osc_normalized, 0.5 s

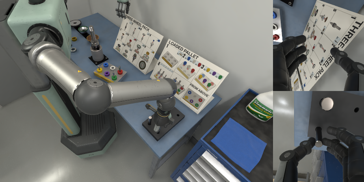R 521 -470 894, 0 0 -100, 73 68 0, 10, tips 0 -14 146, 23 25 146, 0 13 143, -23 25 146. L 475 310 1126, -1 -1 -100, 63 78 -1, 50, tips 0 34 145, 23 -33 146, 0 -33 146, -23 -33 147. Base. Camera 328 -810 1667, 13 61 -78, 98 -20 0

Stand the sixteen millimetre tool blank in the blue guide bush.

[0.013, 0.061, 0.333, -0.002, 0.005, 0.069, 1.00, 0.000, 0.000, 0.000, 0.000, 0.000, 0.000, 0.000, 0.000, 0.000, 0.000, 0.000, 0.000, 0.000, 0.000, 0.000, 0.000, 0.000, 0.000, 0.22, 0.000, 0.000, 0.000, 0.000, 0.000, 0.000, 0.000, 0.000, 0.000, 0.000, 0.000, 0.000, 0.000, 0.000, 0.000]
